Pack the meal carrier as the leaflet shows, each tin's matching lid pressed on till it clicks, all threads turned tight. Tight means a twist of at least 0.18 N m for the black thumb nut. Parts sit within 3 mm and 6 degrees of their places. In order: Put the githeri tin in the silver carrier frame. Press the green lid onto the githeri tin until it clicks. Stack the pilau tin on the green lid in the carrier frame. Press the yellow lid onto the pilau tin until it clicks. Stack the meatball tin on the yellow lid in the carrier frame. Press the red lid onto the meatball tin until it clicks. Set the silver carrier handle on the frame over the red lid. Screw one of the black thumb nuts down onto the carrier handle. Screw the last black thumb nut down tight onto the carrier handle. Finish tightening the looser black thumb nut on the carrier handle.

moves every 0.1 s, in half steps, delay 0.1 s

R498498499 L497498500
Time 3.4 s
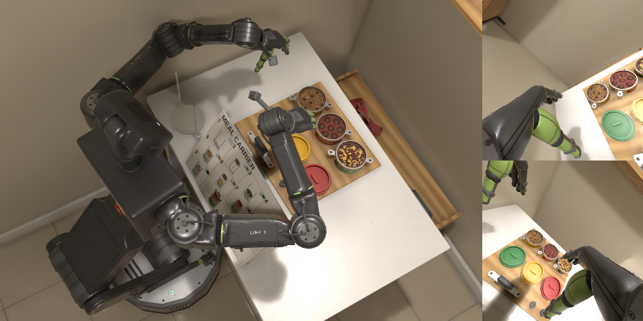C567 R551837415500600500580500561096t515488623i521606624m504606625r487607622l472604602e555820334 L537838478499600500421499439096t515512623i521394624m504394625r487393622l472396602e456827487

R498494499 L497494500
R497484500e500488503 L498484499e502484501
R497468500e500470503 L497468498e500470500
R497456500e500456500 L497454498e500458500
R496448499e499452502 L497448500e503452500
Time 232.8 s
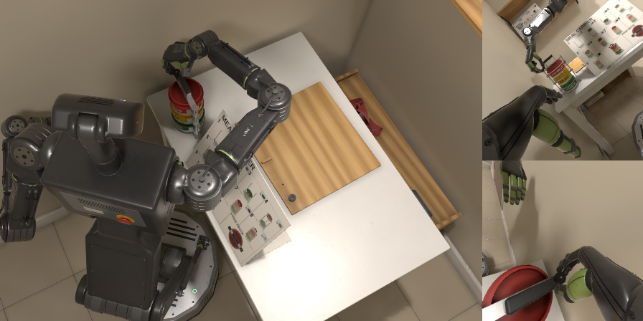C567 R461859478501600500410500543018t515530624i524563625m506564625r490541557l478542551e534800416 L385878427535593513413537467096t515512623i521394624m504394625r487393622l472396602e352861345

Rt501510497i499495498m500495497
Rt501508498i499496499m500496498
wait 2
Rt501504499i499498499m500497499
Rt500501500i500499500m500499500
Rt500498500i500502500m500502500
Rt500496500i500504500m500504500
Rt500496500i500504500m500504500
hold
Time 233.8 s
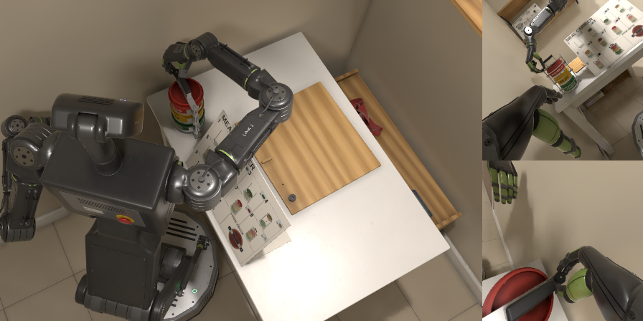C567 R461859478500600500411500546023t515528624i524566625m506566625r490543556l478542551e535799416 L385878427535593513414537467096t515512623i521394624m504394625r487393622l472396602e352861345

Rt500497500r500499502l500499501
Ri500501500r500498506l501498505
R500498497500486500500m500501500r500499505l500499504
R501498498500452500500i500501500r500499503l501498504
R501498498502424501500r500500502l500499504
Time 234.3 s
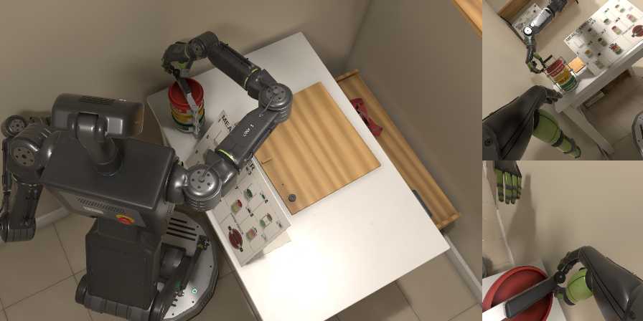C567 R461859478501600500408501539030t515524624i524569625m506570625r490541561l478540555e535800416 L385878427535593513413537467096t515512623i521394624m504394625r487393622l472396602e352861345

R500498497502406501500r500500502l501499504
R500498497500396500500r500500502
R498498496501390498500r500500502e388500550
R498498496503392500500r500500502l500500501
R498496496500426500500
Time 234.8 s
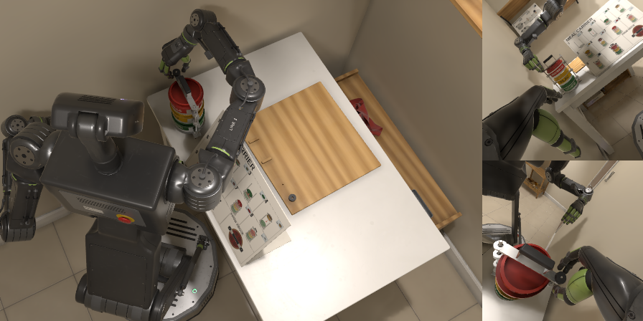C567 R461859478500600501413500451031t515524624i524569625m506570625r490541564l479539559e516806426 L385878428535593513414537466096t515512623i521394624m504394625r487393622l472396602e352861345

R501498496498470499500
Rr500499501
R506498499501500498500
Rr500499501
hold
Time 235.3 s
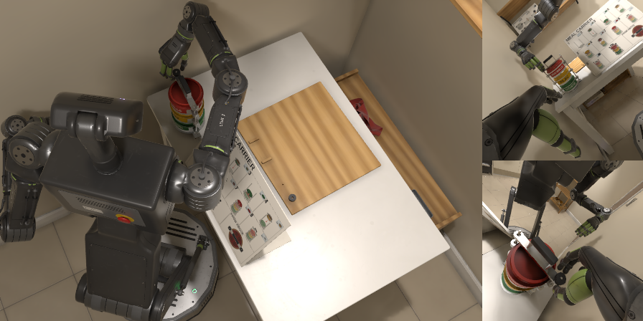C567 R461859478500600500427500432031t515524624i524569625m506570625r490540566l479539560e504805429 L385878427535593513413537466096t515512623i521394624m504394625r487393622l472396602e353860345

R500498497t500503500i500497500m500497500
Rt500505500i500496500m500495500
hold
Rt500504500i500496500m500495500
Rt500499500i500496500m500495500
